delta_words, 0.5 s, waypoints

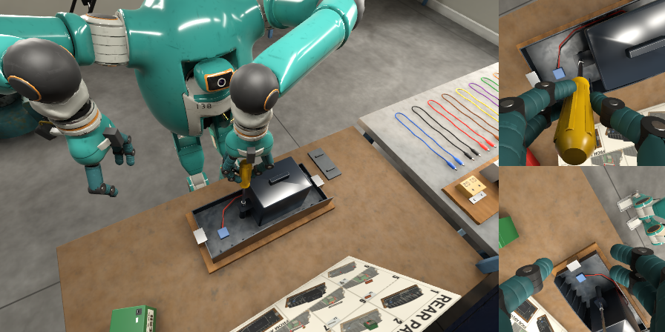R -235 434 259, 0 100 0, 4 0 100, 55, tips 0 -37 146, 12 35 147, -12 35 147. L 22 475 295, 0 100 0, 100 0 7, 12, tips 0 14 144, 12 -13 145, -12 -18 146. Base. Camera 742, 5 83 55, 100 -6 0

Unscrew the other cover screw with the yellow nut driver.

R right 0 open 2t500500500i500501500m500501500 L up 1 ccw 30 close 12t500475486i500519491m500525489 B499499500
